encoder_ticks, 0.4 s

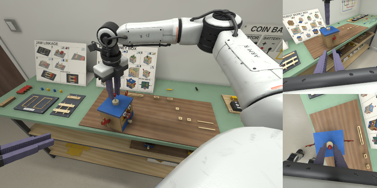R joints 107 41 -106 88 -82 79 32, 549 -227 194, 13 2 -99, 23 -97 1, 26. L joints 47 44 -53 89 -61 54 -68, 516 55 159, 12 -91 -39, -99 -13 0, 20. Torso joints 379. Base. Head -39 40. Camera 136 -53 558, 60 -48 -64, -63 -78 0
3261,2512,841,3045,1119,2952,2407,26,2581,2550,1447,3065,1354,2661,1279,20,379,0,0,2048,1608,2504

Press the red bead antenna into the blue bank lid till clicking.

3262,2512,842,3044,1120,2954,2406,0,2581,2550,1447,3064,1354,2661,1279,20,379,0,0,2048,1608,2504
